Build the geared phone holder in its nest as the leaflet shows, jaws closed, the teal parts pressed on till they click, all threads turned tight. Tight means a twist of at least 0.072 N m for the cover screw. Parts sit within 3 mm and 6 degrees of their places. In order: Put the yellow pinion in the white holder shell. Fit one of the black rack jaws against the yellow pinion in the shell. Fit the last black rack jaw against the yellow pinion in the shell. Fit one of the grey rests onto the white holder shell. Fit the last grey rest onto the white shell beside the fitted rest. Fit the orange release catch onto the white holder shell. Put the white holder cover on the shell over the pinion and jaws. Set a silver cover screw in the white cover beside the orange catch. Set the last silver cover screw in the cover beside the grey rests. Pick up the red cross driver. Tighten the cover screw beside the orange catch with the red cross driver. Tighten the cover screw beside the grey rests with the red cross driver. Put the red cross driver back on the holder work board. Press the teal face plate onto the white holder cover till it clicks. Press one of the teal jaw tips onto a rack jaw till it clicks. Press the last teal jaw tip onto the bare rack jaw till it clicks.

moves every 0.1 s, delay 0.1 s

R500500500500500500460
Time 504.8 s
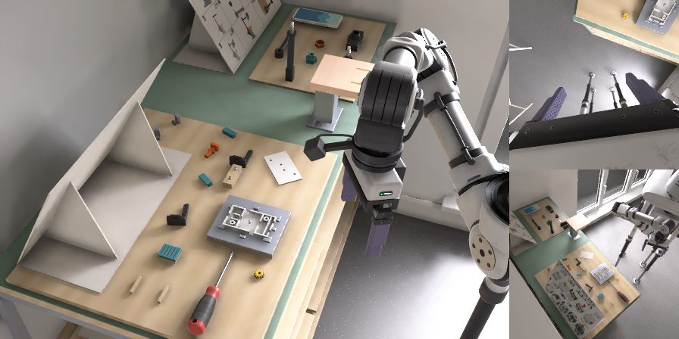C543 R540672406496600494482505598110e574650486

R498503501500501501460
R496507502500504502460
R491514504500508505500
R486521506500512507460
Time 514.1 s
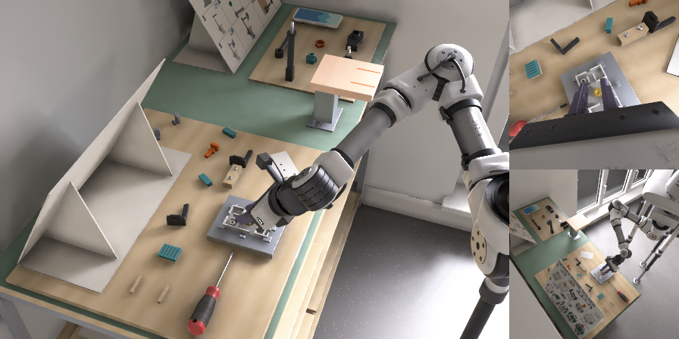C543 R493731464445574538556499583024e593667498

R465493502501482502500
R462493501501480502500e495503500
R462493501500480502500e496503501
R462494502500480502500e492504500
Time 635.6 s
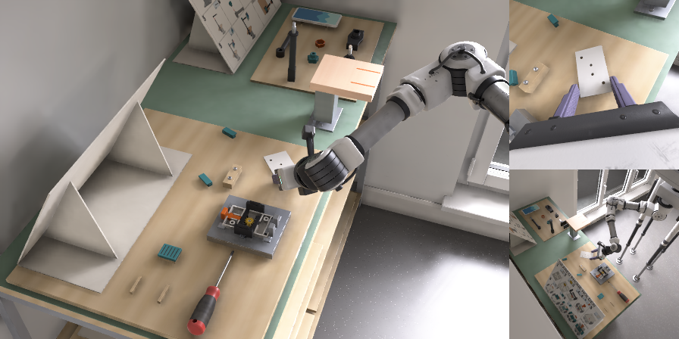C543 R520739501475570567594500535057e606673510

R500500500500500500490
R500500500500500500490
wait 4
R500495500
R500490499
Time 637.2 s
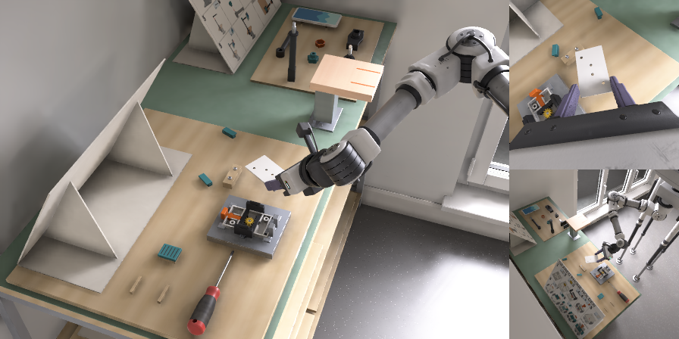C543 R513728485453571553575500566057e608665510

R487492462500480501500e493493497
R487492462500480500500
R488494463500480500500
R488496465500480500500
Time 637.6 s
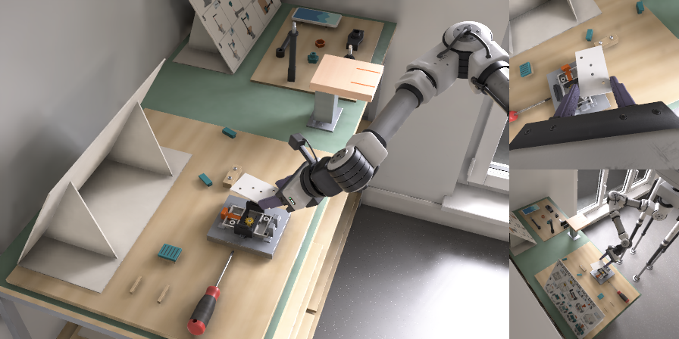C543 R508724470440570539554500584057e605661509

R491502474500484500500
R495506484500489500500
R498506493
R499502498499498501500
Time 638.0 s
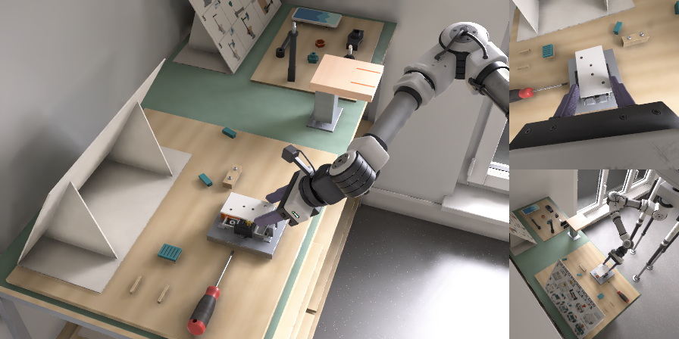C543 R504726460434570526536499593057e603661509

hold
R500500501500500500500
hold
hold
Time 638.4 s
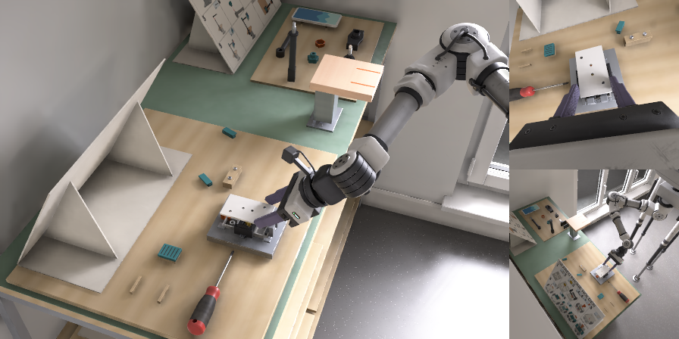C543 R504726460433570525535500594057e603662509

hold
R501501500502500500500
R500503500505500501500
R500505500508500502500
R500505500509501502500
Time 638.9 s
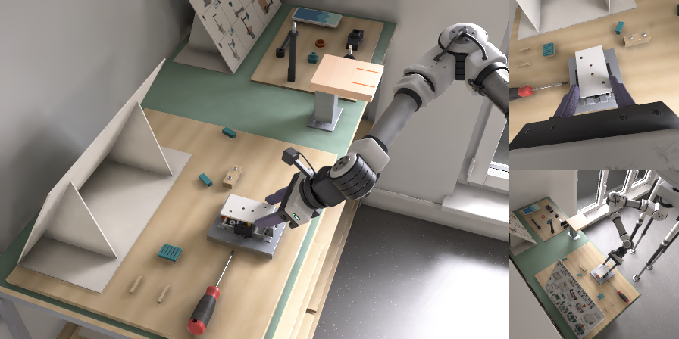C543 R504726461433568528536496593057e601662508

R500505500507501501500e488500495
R500505500e493500497
R500504500e498501499
R500503499e498502499
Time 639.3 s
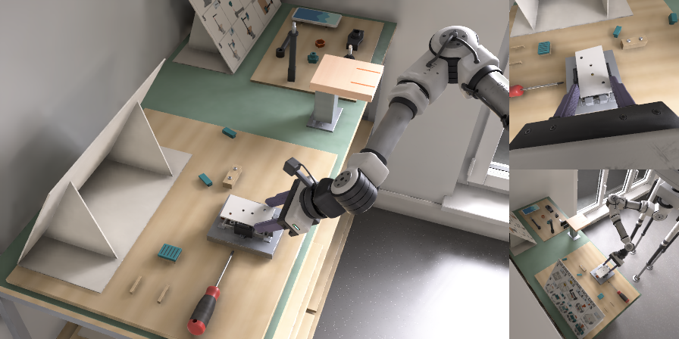C543 R504728461432565534536489593057e598662507

R500504499e498503499
R499504499e497501499
R501504500e500503500
R503503499e500501500
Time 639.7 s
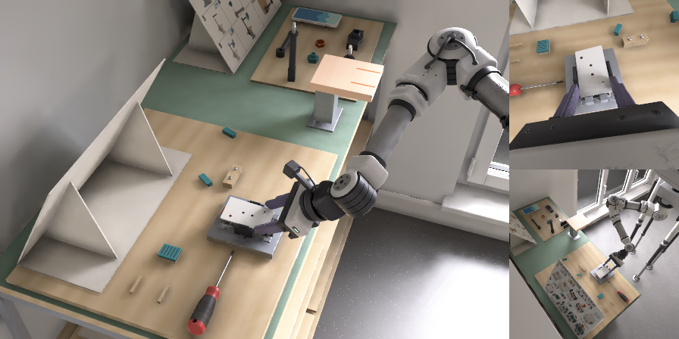C543 R504730460432565534536489593057e597663507

R504505499497500499500e505503502
R502504500491500498500
R501507501488500498500
R499503501
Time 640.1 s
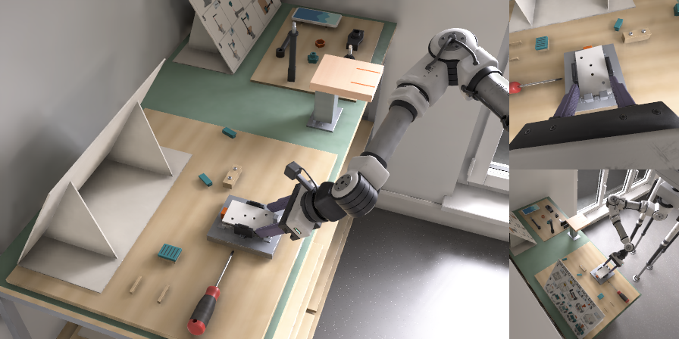C543 R505732460433569529536496593057e601665508

R500503500
hold
R500501500500500499500
R500500500500500500500
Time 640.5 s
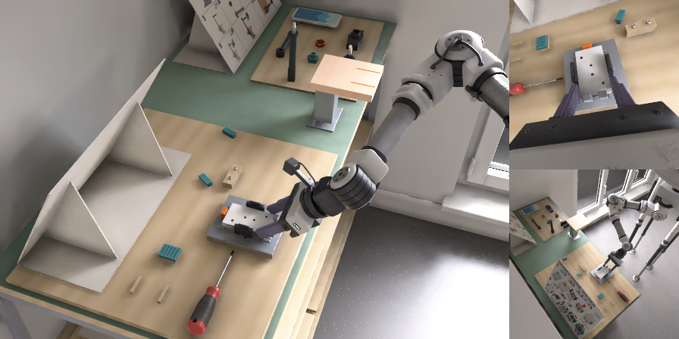C543 R505733460433570526536500593057e602665509

hold
hold
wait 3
R500500500500500499510
R500500500500500499507
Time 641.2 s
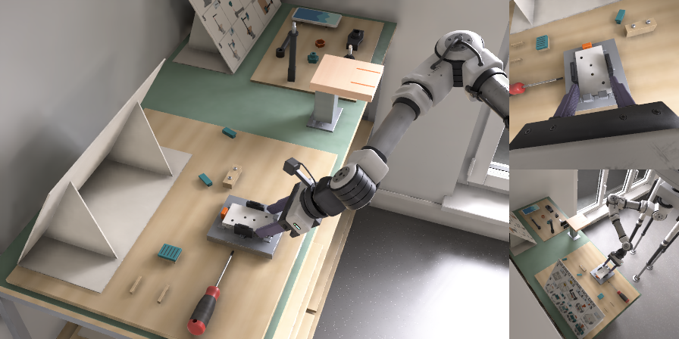C543 R505733460433570526536500593057e602665509

hold
hold
hold
hold
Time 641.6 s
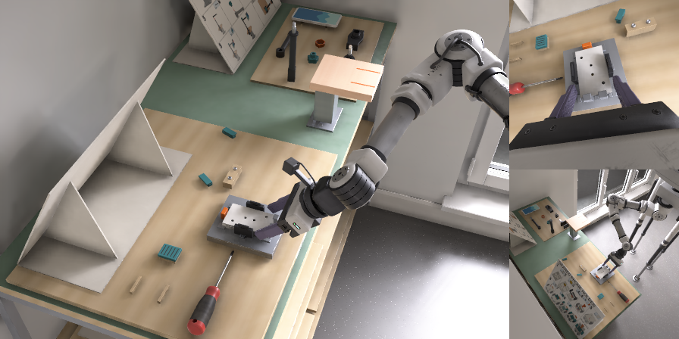C543 R505733460434570526536500593064e602665509

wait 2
R500496500
R500492502
R497485511
R493481523500500501460
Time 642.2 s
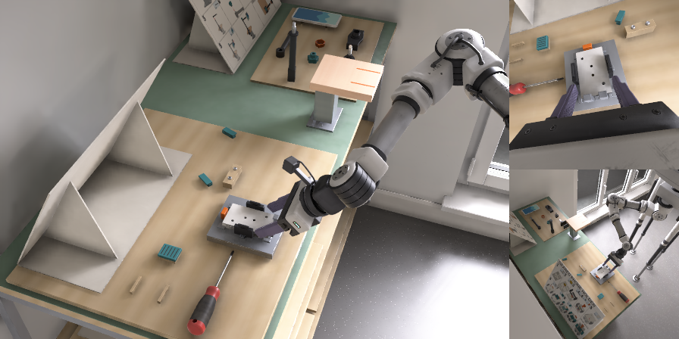C543 R505731460434570526536500593064e602664509

R490483538500500501460
R488487547500500501460e523485505
R487492552e521487504
R485496550e516490503
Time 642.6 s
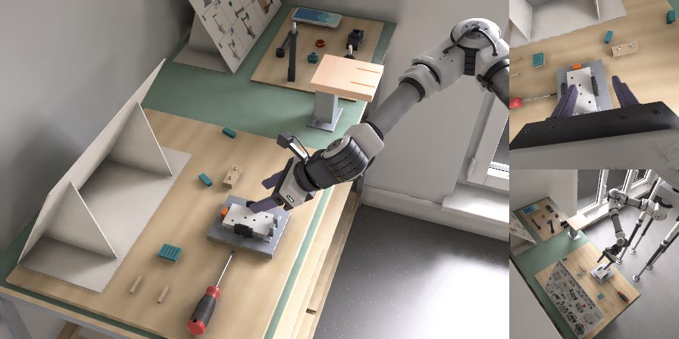C543 R501724476433570526536500593060e612657511

R483503544500499501469
R481508537
R483511524
R486511512
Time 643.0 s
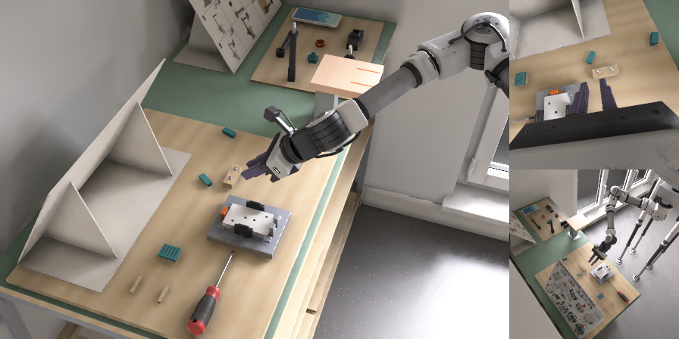C543 R494726493433569525536500593021e613658511

R492508503
hold
hold
hold
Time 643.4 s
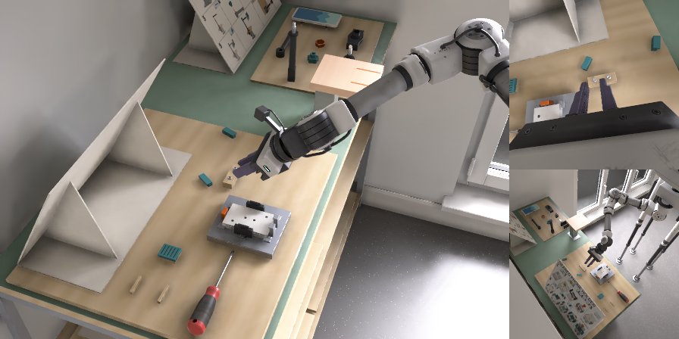C543 R491729495433569525535500594021e611660511

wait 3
R496504501
R492508502
R487512504500501500500e487506497
R486514505
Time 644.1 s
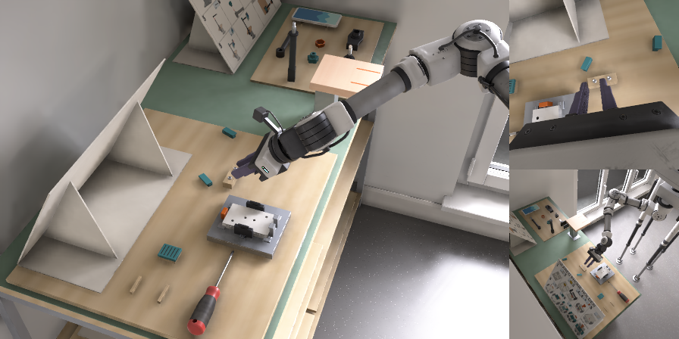C543 R490730495433569525535500594021e610662511

R488512505
R491509503
hold
hold
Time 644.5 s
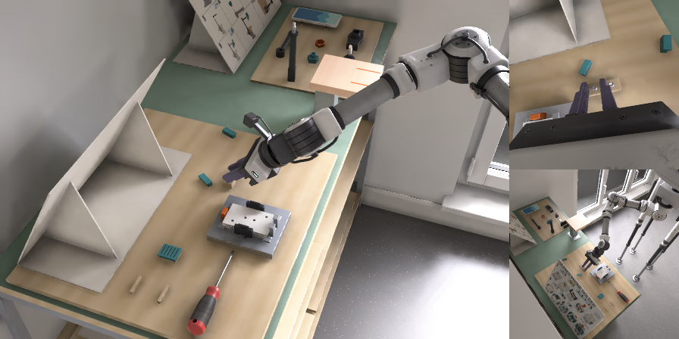C543 R485735497433569526536500593021e605665509

R500500500
hold
hold
R500500500500500500479
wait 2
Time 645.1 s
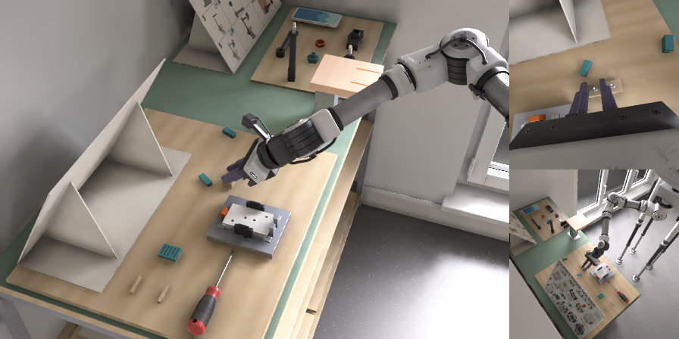C543 R485735497433569526536500593014e605665509

hold
hold
hold
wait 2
R500494500
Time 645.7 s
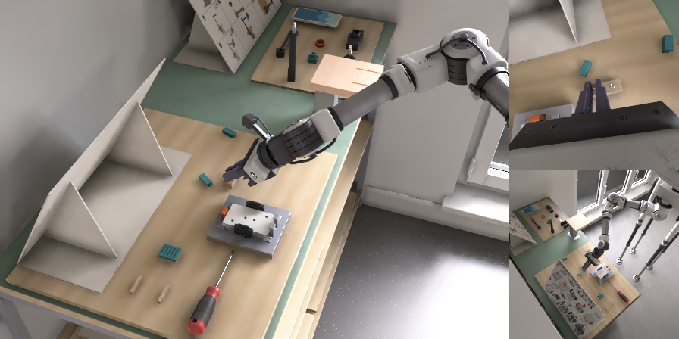C543 R485735497433569526536500593008e605665509

R500488497
R501486483
R503488466
R503489451e485495495
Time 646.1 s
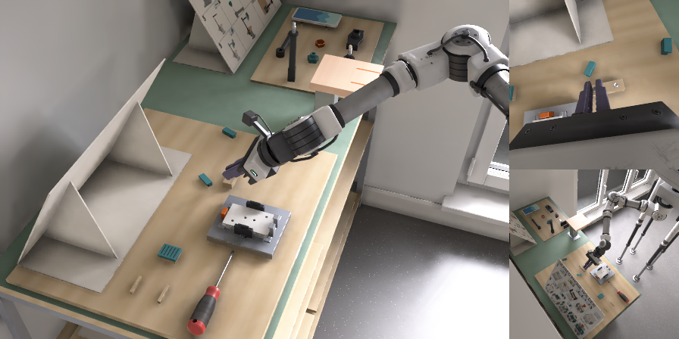C543 R485730491433569526536500593008e604663509

R504488445e481495493
R504489443e477497491
R504493447e476502490
R502499461e481503492
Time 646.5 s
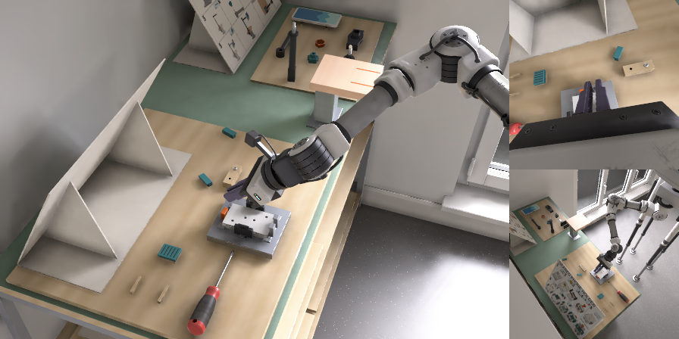C543 R487726469433569526536500593008e596662506

R501506477e488506495
R501507490e495506498
R500502497e498501499
hold
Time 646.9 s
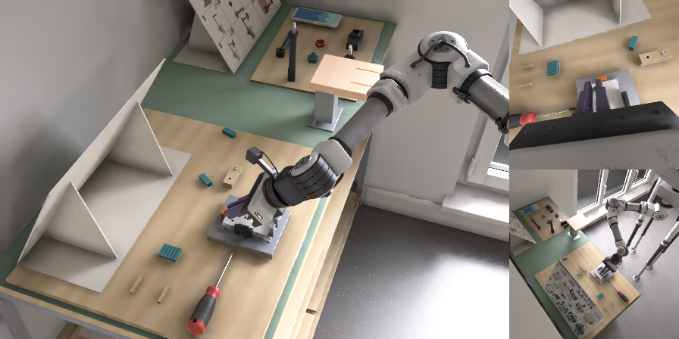C543 R487728463433569526536500593008e592664504

hold
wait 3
R500502500
R500504500
R500505500
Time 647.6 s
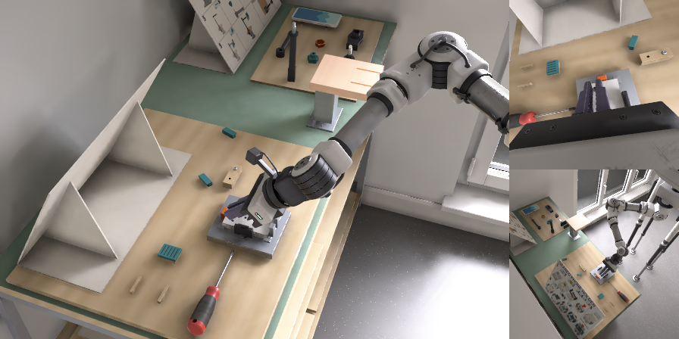C543 R487728463433569526536500593008e592664504

R500504500
R500504500
R500503500
R500503500
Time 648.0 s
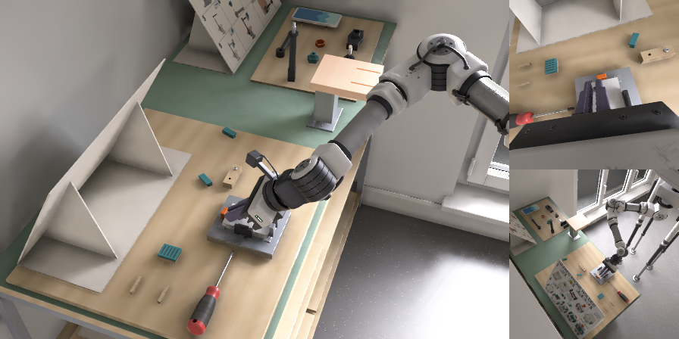C543 R487730463433569526536500593008e592665504

R500502500
R500502500
hold
hold
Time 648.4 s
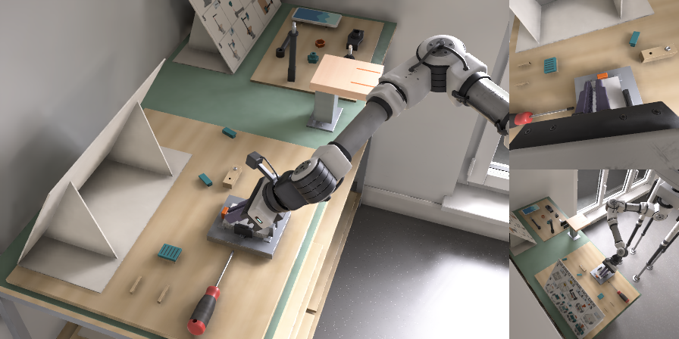C543 R487731462433569526536500593008e592666504

R500501501500500500510
R500501501500500500506
hold
hold
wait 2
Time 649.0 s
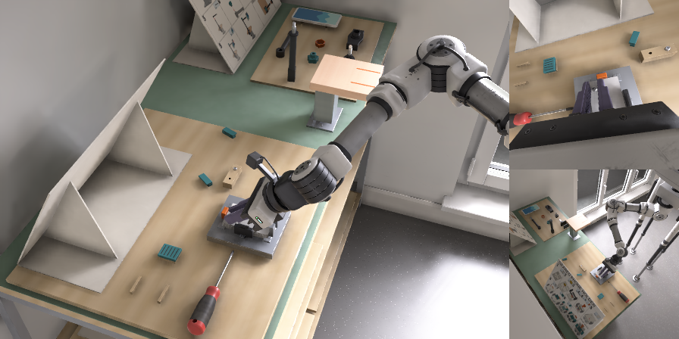C543 R487731463433569526536500593014e592666504

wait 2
R500496500
R501492501
R503486512
R506484525500500500507
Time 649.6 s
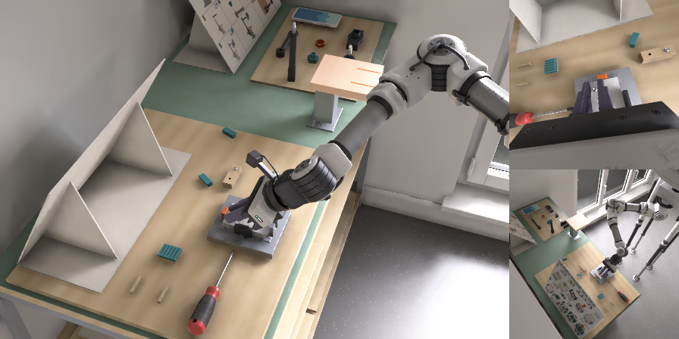C543 R487729463432569526536500593014e593664505

R510488540e529485511
R512494548e533487511
R513499553e536490511
R513502553e534496509
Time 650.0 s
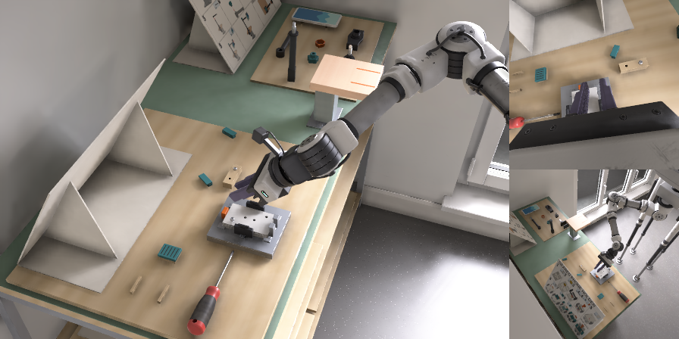C543 R491725479433569526536500593021e606659510

R511503551e530496507
R508505546e524499505
R502507533501500500500e511499502
R497508520
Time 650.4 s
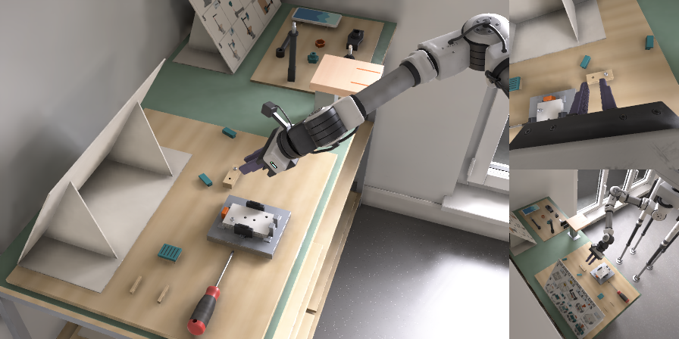C543 R495726497433569526536500593021e615658512

R496506507
hold
hold
hold
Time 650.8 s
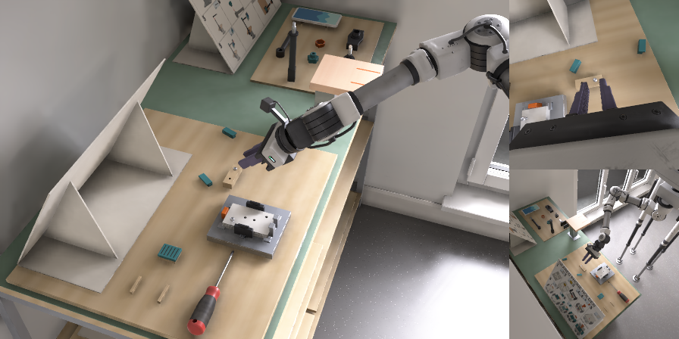C543 R494728502433569526536500593021e615659512

R500500500
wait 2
R496504502
R492508503
R487513505
R486514505
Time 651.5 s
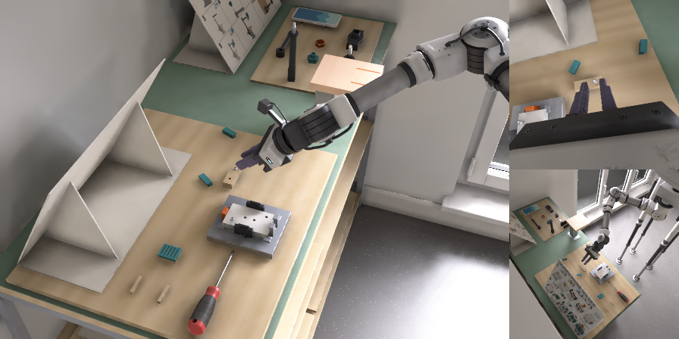C543 R492731503433569526536500593021e613661511

R487513505
R491510504
hold
hold
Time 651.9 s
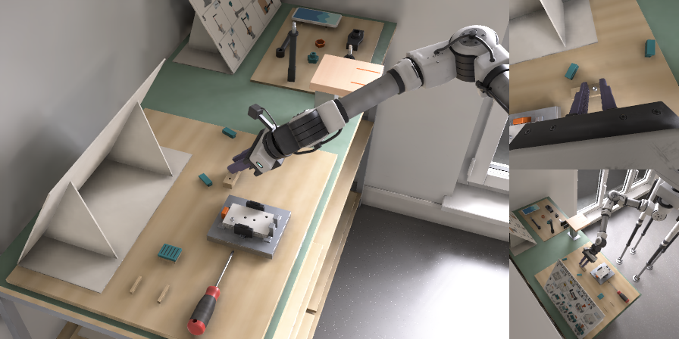C543 R488735504433569526536500593021e610664511

hold
R500500500
hold
R500500500500500500479
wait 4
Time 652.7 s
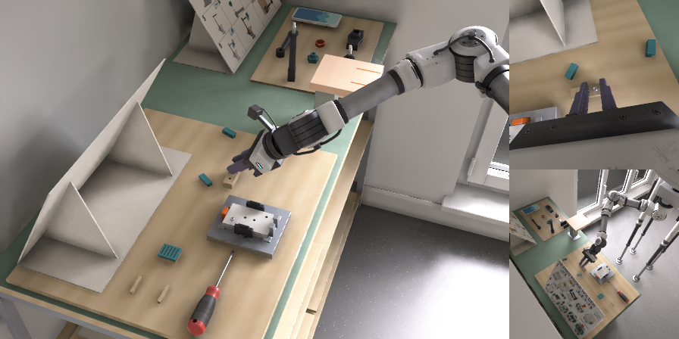C543 R488735504433569526536500593014e609665511

hold
hold
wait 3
R500494500
R501488498
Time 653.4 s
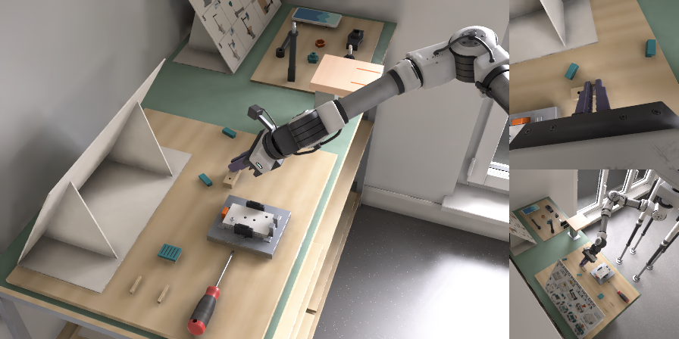C543 R488735504433569526536500593008e609664511

R505486488e502489500
R510488476e505492501
R515488464e505494501
R519487458e505494501
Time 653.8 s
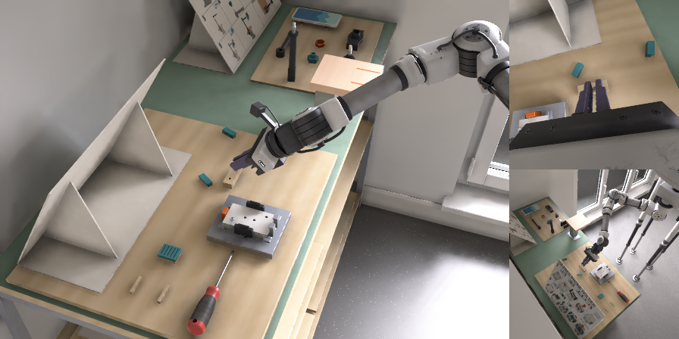C543 R490730500433569526536500593008e610661511

R520486455e502493500
R520486455e500494500
R519487455e496495499
R519490457e491496497
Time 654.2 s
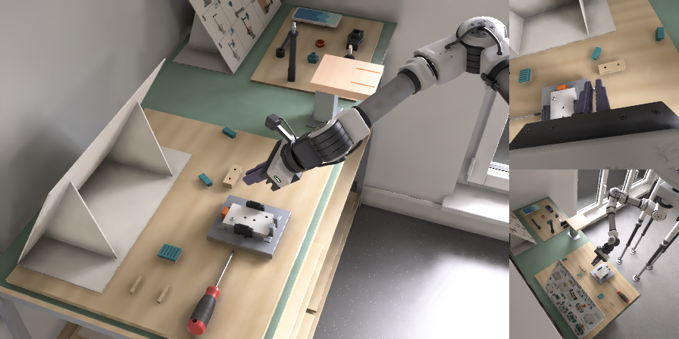C543 R497725482432569527536500593008e611659511

R517499461e490503498
R514508467e489510498
R509515480e492512499
R503515492e493510498
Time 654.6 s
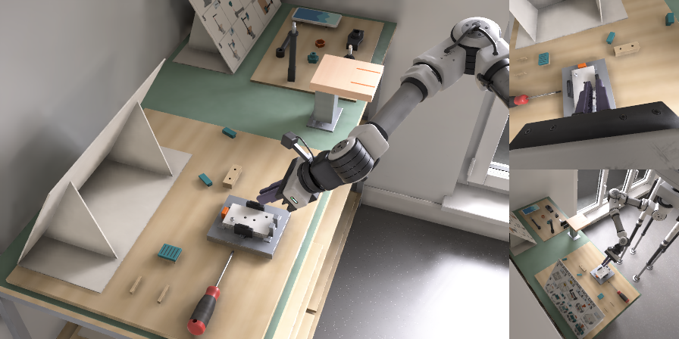C543 R505724466432569527536500593008e607661510

R500510499e498506500
Re498503499
hold
hold
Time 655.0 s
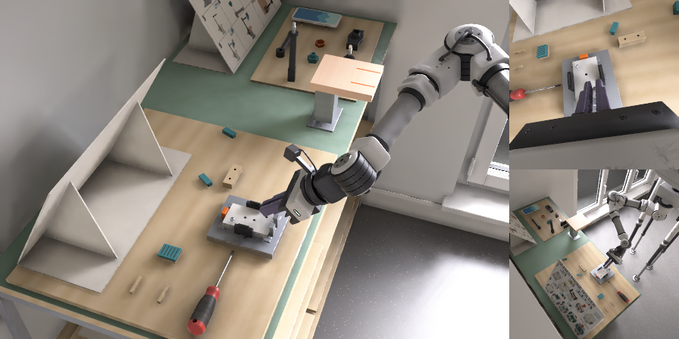C543 R505728465432569527536500593008e606663510

hold
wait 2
R500501500
R500504500
R500505501
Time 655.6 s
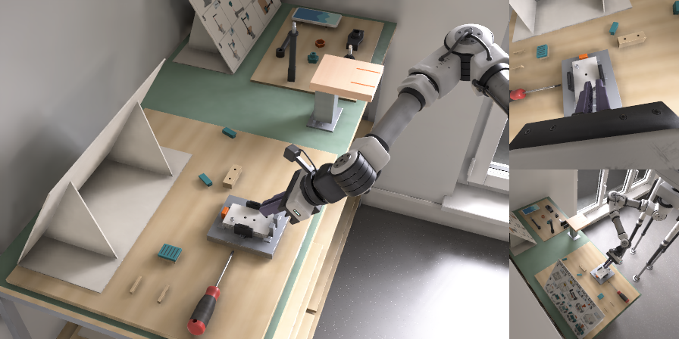C543 R505728465432569527536500593008e606663510

R500505501
R500503500
R500503500
R500503500
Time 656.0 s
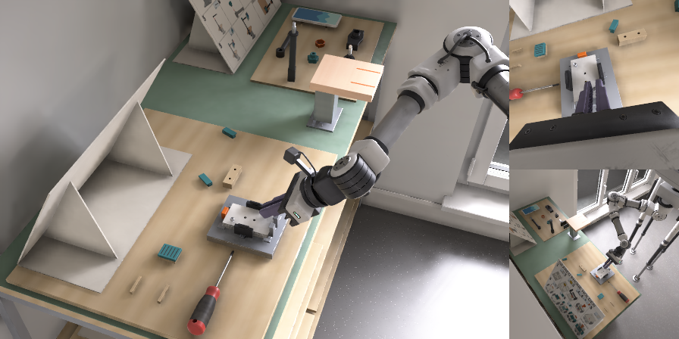C543 R505730465432569527536500593008e606664510

R500503500
hold
R501501501
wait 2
R500500500
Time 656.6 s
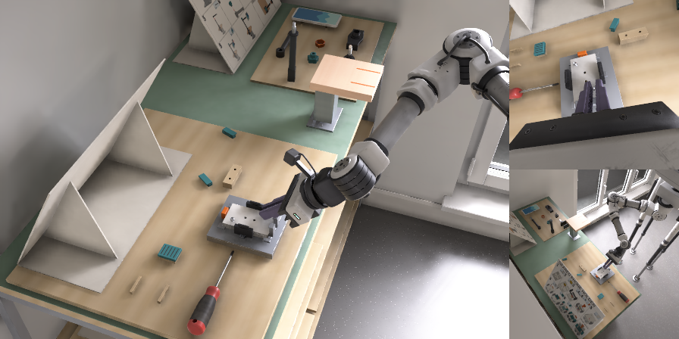C543 R505730465432569526536500593008e607665510

hold
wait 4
R500500501500501500510
R501500501500501500506
hold
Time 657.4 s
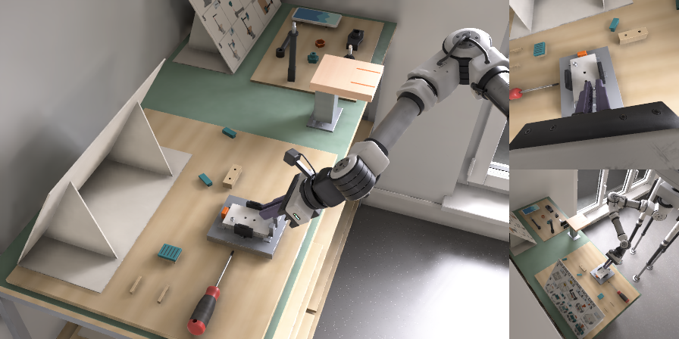C543 R505730465432569527537500593008e606665510

hold
hold
hold
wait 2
R499496500
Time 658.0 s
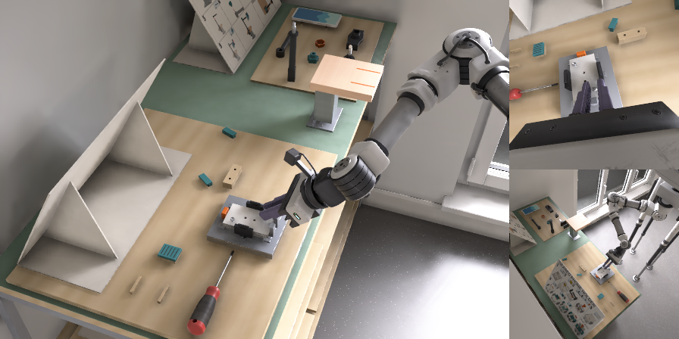C543 R505730465433569527537500593014e606665510

R499492499500499499500
R498489495500495498500
R496490490499490495533
R493492484498486493500
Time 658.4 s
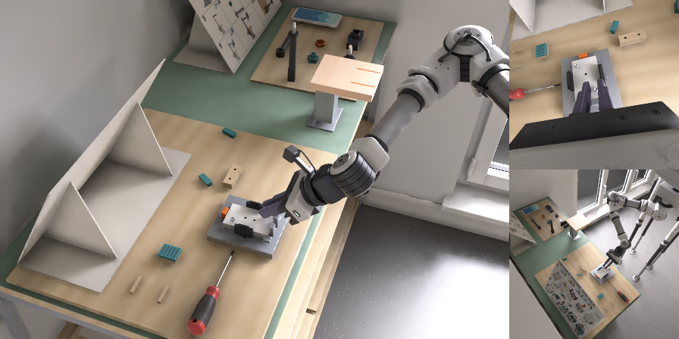C543 R505727464433570524533499594014e606661510

R491493480498483492500
R490495477498482492500
R489496476499482491500e483478491
R488499475499482491500e480477489
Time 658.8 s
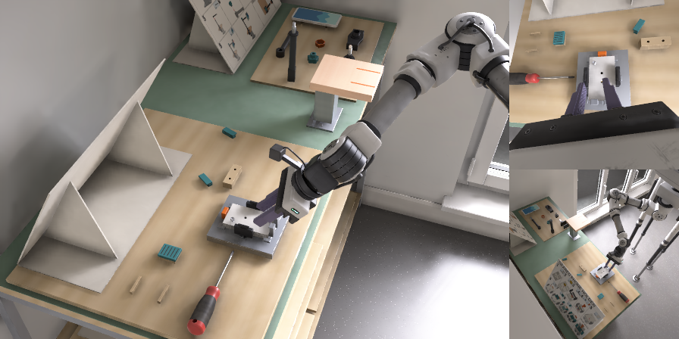C543 R502725457437577509514499599038e604655508

R488500475500482491500
R489501475500483492500
R489500474501483492500
R489501475502483492500
